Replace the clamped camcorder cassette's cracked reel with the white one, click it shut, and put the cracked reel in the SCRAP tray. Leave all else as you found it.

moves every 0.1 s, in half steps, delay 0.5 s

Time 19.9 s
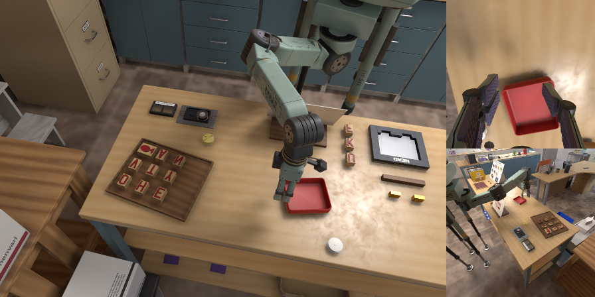C553 R547693361500600501519499598063e529644451

R575498421
R565498433
R546498451
R523498473
hold
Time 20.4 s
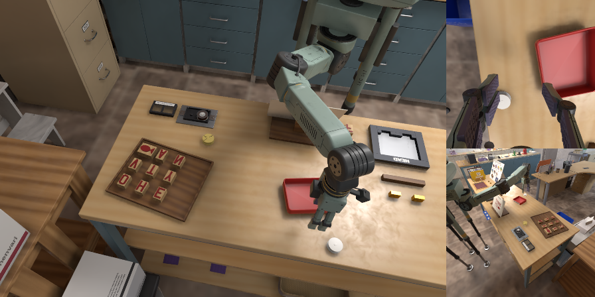C553 R568692340500600501519499598063e547646428

R498500498
hold
hold
Re501486506
Re506474509
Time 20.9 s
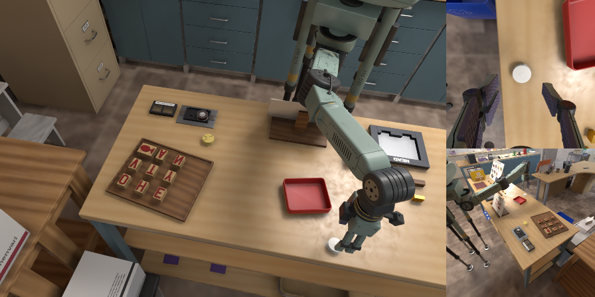C553 R580692327500600501519499598063e567649414

R500500500e510472510
Re514474508
Re516474507
Re516474507
Re516476507
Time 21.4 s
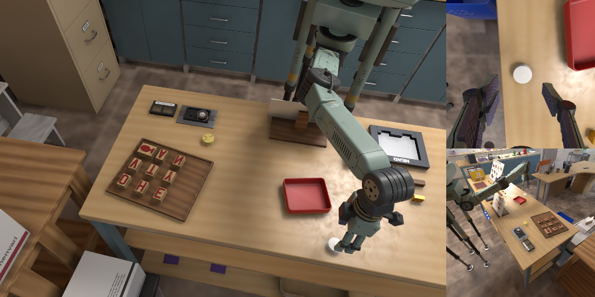C553 R580692327500600501519499598063e567648415

R500500500e515480505
Re509488504
hold
hold
R502524502500500500489e484508501
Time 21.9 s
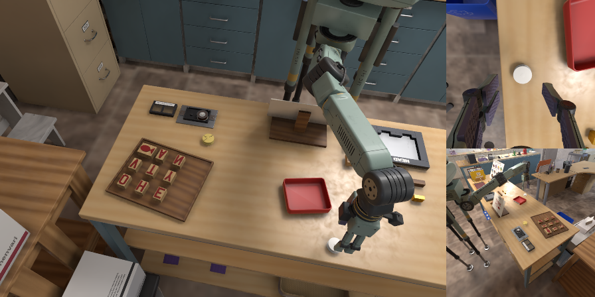C553 R580692327500600500519500598063e571642416

R505550503e470522502
R506576501e459542498
R506582499e461546499
R504566501
R502540502
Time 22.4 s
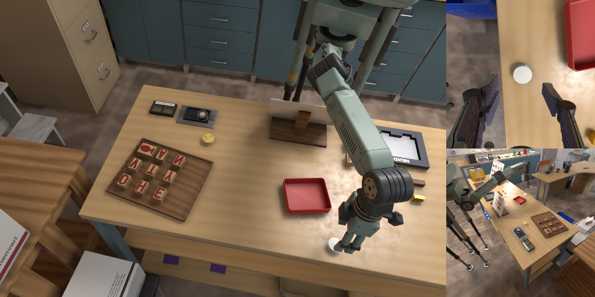C553 R580692327500600500519500598063e573639417

R500516500
hold
R500500500
hold
R500500500500500500460
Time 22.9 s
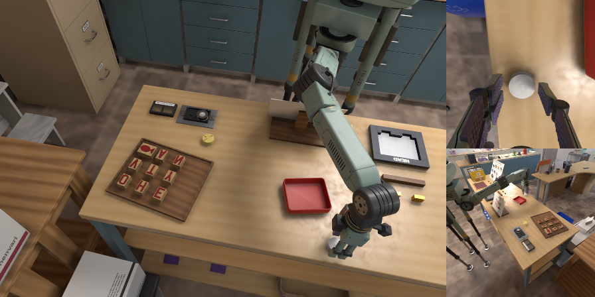C553 R581709328500600500519500598052e565647416

R500500500500500500460
R500500500500500500460
R500500500500500500460
R500500500500500500460
hold
hold
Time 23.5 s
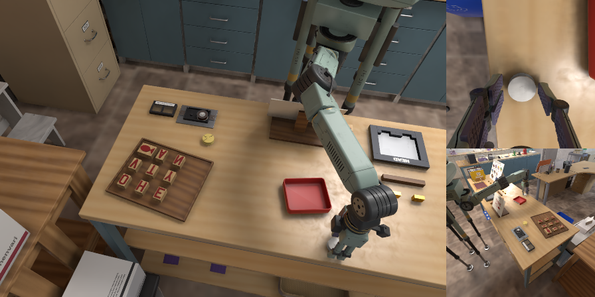C553 R581710327500600500519500598051e564648416

hold
hold
hold
R498478500
R495452505
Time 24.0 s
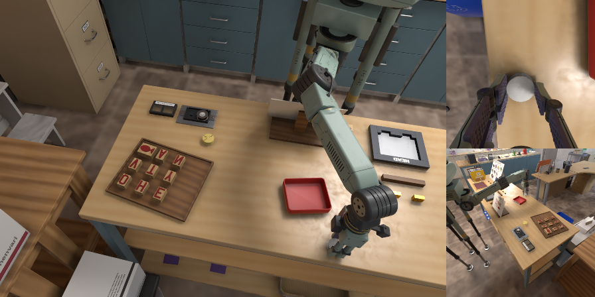C553 R581711327500600500519500598039e564648416

R480430522e478476523
R461430544e446482537
R441448564e415490555
R429472578e401500568
R424492583e402506575
R421498586
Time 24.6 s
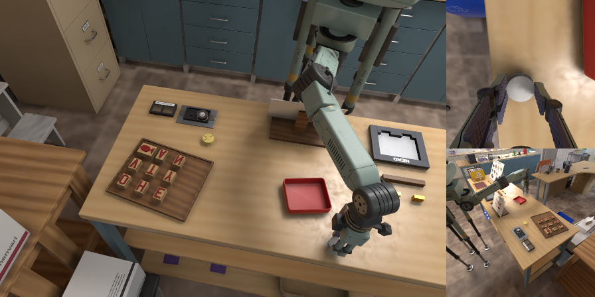C553 R581706328500600500519500598039e565646417

R423502586e423506580
R423502586e426516583
R423504586e434514584
R423502586
R425502585
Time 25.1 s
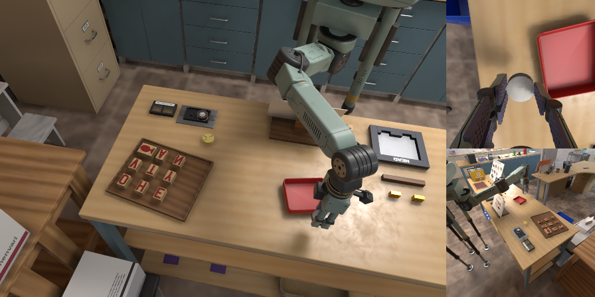C553 R566695344500600499519501598039e544643432

R425502585
R423502586
R423502586
R423502586
R426500585
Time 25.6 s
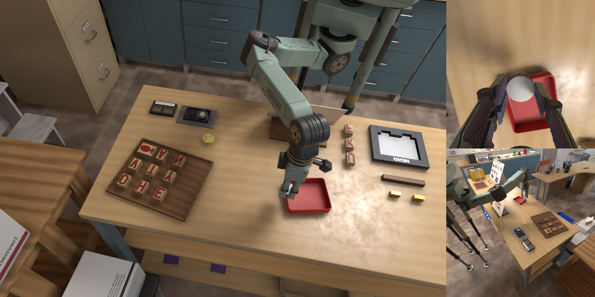C553 R549695364500600499519501598039e527645454

R425500585
R424500583
R424502583
R422500584
R424500583
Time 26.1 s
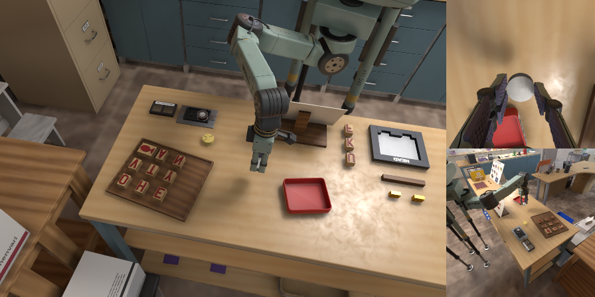C553 R527695388500600499519501598039e518645477

R425500585
R423500588
R424500583e513496561
R424500583e517490556
R425502585
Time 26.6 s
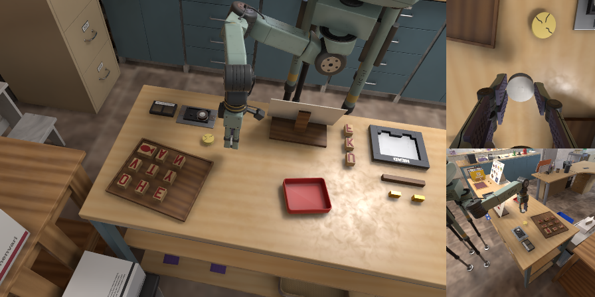C553 R510695407500600499519500598039e516648499

R425510585
R429520576
R448532557
R468538537
R488528514
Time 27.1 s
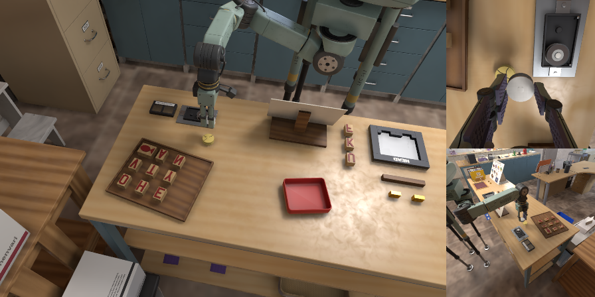C553 R491695429500600500519500598039e518649516

R496512503
hold
hold
R502506500
R502514502
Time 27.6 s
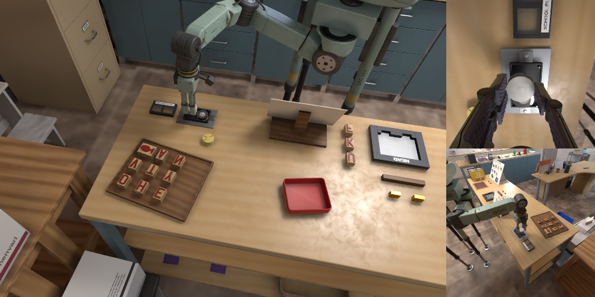C553 R474701448501600500519500598039e520654525

R500520502
R500520500
R500520500
R500516500
R500512500
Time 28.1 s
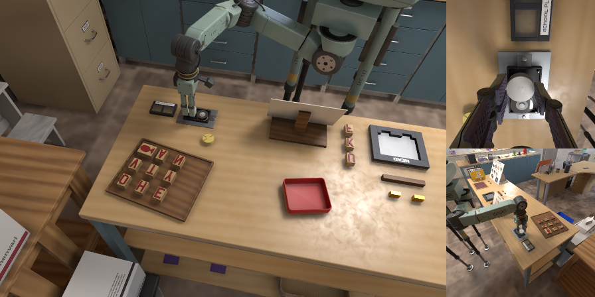C553 R473703449500600500519500598039e520655526

hold
hold
R500502498500500500511
hold
hold
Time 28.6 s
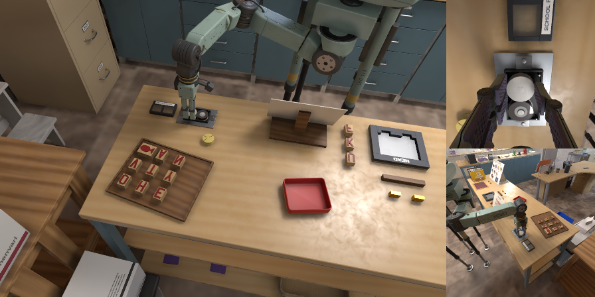C553 R473708449500600500519500598039e519657526

hold
R500498502
hold
hold
hold
R494482501
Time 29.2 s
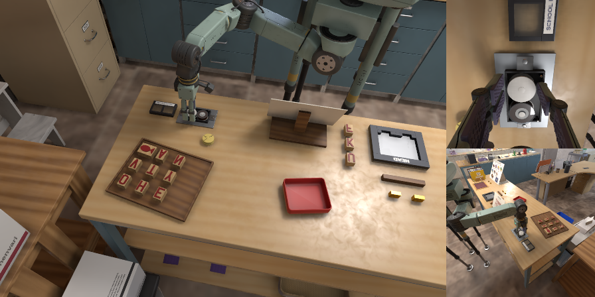C553 R473708449500600500519500598049e519657526

R483464505500500500530
R450462516
R419478523
R398492531
R398502531
R421514525
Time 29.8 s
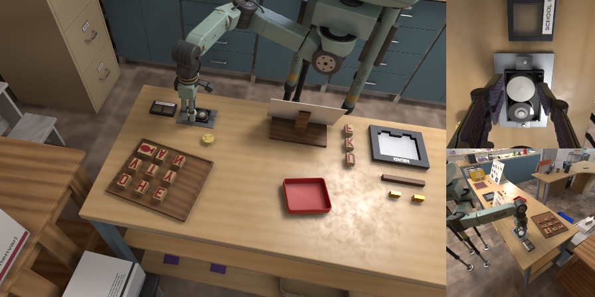C553 R473707449500600500519500598050e519657526

R446524516
R475520507
hold
hold
hold
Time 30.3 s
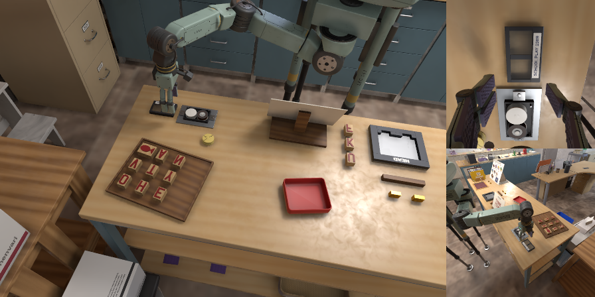C553 R454702455501600499519500598077e517656518

R498520498500500500490
R498536498
R500542498
R500528500
R502514500
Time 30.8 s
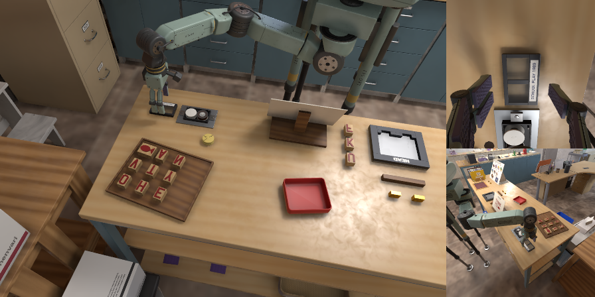C553 R447705457500600500519500598080e515658515

R500506500
R500502500
hold
R500500500500500500460
R500500500500500500460
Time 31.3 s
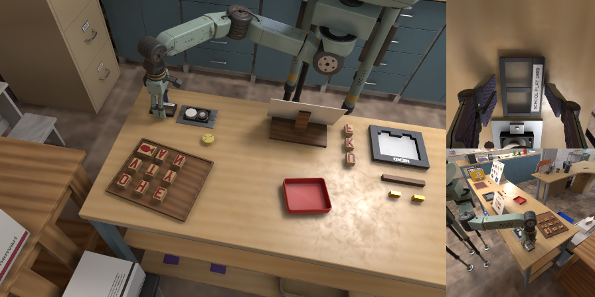C553 R447712457500600500519500598070e515661516

R500500500500500500460
R500500500500500500460
R500500500500500500490
R500500500500500500490
R500500500500500500490
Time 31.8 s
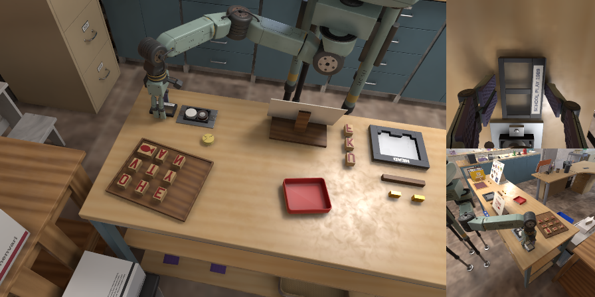C553 R447713457500600500519500598069e515662516

hold
hold
hold
R500480500
R504458499
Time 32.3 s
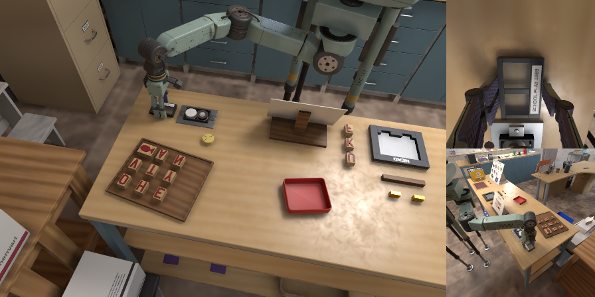C553 R447713457500600500519500598059e515662516

R527442493
R555444488
R582460481
R597482476
R605500474
R603506474
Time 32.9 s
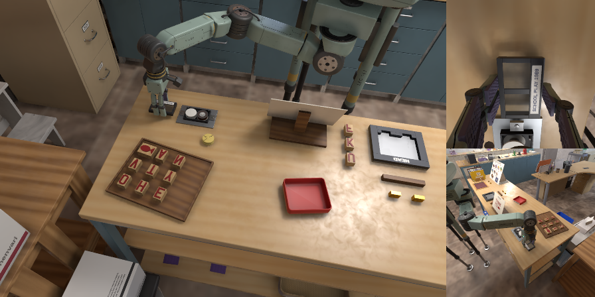C553 R447709457500600500519500598059e515660515

R578516481
R550522486
R525520493
hold
R500502500500500500500
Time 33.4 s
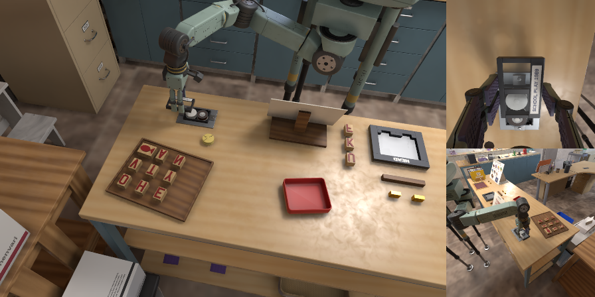C553 R467701452499600500519500598059e519654525

hold
hold
R500508500
R500518502
R500524502
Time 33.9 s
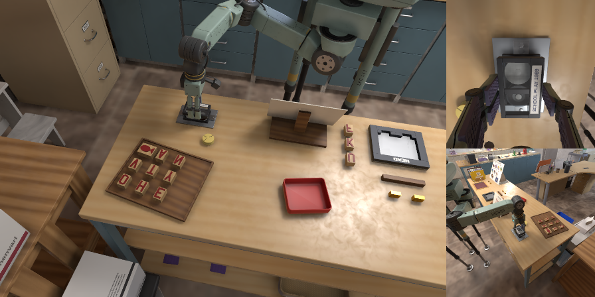C553 R479704449500600500519500598059e521655528

R500524500
R500522500
R500522500
R500524500
hold
hold
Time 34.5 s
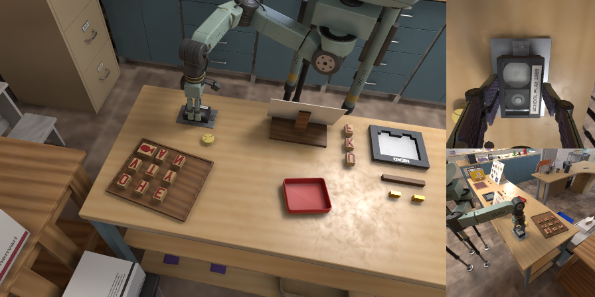C553 R479707449500600500519500598059e521656529

R500514498
R500508498
R500502498
R500496498
R500494498
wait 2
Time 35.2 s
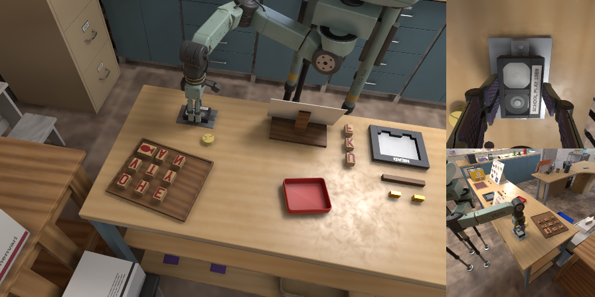C553 R479708449500600500519500598059e520657529

R500494498500500500512
hold
hold
hold
hold
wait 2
